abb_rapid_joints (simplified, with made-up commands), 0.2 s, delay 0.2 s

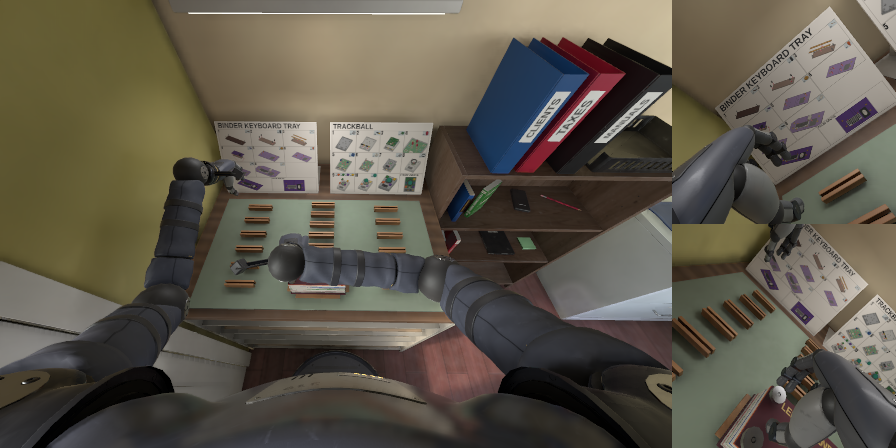R joints 44 1 -83 99 8 -93 76, 416 127 126, 0 0 -100, 99 16 0, 42, tips 14 19 124, 23 76 126, 6 75 125, -10 40 66, -22 39 60. L joints 31 21 -4 79 23 -62 -1, 681 339 168, 17 0 -99, -99 1 -17, 48, tips 15 -15 124, 24 -78 126, 6 -78 126, -10 -40 66, -21 -39 59. Torso joints 865. Base. Head 0 54. Camera 124 0 716, 58 0 -81, 0 -100 0
T_ROB_R: MoveAbsJ [43.8,1.3,-82.6,98.9,7.9,-92.8,76.3], v10, fine, tool0;
T_ROB_R: g_MoveTo 41.6;
T_ROB_R: Set_thumb [14.3,18.8,124.0];
T_ROB_R: Set_index [23.4,75.5,125.6];
T_ROB_R: Set_middle [6.0,75.3,125.4];
T_ROB_R: Set_ring [-9.8,40.1,65.7];
T_ROB_R: Set_little [-21.5,39.0,59.6];
T_ROB_L: MoveAbsJ [30.7,21.4,-3.7,78.6,22.7,-61.9,-1.4], v10, fine, tool0;
T_ROB_L: g_MoveTo 48.4;
T_ROB_L: Set_thumb [15.3,-15.0,124.3];
T_ROB_L: Set_index [23.8,-78.2,125.5];
T_ROB_L: Set_middle [5.8,-78.5,125.7];
T_ROB_L: Set_ring [-9.5,-40.2,65.7];
T_ROB_L: Set_little [-21.4,-39.1,59.4];
Set_torso [864.6];
Set_base [0.0,0.0,0.0];
Set_head [0.1,54.4];

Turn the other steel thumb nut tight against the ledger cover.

T_ROB_R: MoveAbsJ [44.8,6.9,-86.7,107.2,12.7,-83.8,65.2], v200, fine, tool0;
T_ROB_R: g_MoveTo 41.8;
T_ROB_R: Set_thumb [14.4,18.6,124.0];
T_ROB_R: Set_index [23.3,75.6,125.6];
T_ROB_R: Set_middle [5.6,75.0,125.4];
T_ROB_R: Set_ring [-9.9,40.2,65.8];
T_ROB_R: Set_little [-21.0,38.9,58.8];
T_ROB_L: MoveAbsJ [30.8,21.4,-3.8,78.4,22.6,-61.8,-1.4], v10, fine, tool0;
T_ROB_L: g_MoveTo 49.0;
T_ROB_L: Set_thumb [14.9,-14.5,124.6];
T_ROB_L: Set_index [23.8,-77.8,125.3];
T_ROB_L: Set_middle [5.8,-78.3,125.7];
T_ROB_L: Set_ring [-9.6,-40.1,65.7];
T_ROB_L: Set_little [-21.1,-38.3,58.6];
